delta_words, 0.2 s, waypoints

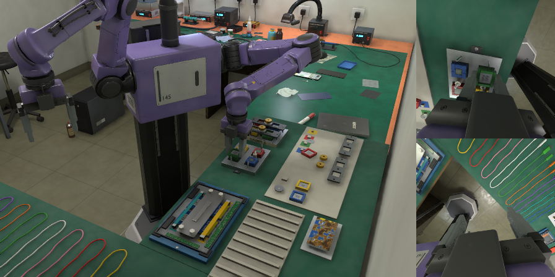R -394 473 803, 0 100 0, -88 0 -47, 94. L 87 715 1066, 0 100 0, -88 0 48, 40. Base. Camera 1563, 0 53 85, 100 1 0

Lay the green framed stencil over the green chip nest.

R down 1 L down 9 tipaway 0 close 3 B500500500
